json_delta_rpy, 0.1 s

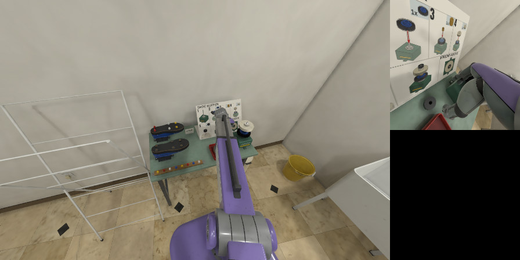R 677 -342 157, 0 0 -100, 32 -95 0, 63, tips 15 9 122, 24 87 123, 6 86 123, -9 31 78, -19 32 71. Base. Camera 34 144 881, 67 -23 -70, -33 -95 0

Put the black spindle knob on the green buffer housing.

{"arm": {"position": {"x": 0.5, "y": 1.6, "z": -20.5}, "rotation": {"roll": 0.0, "pitch": 0.0, "yaw": -0.5}}}
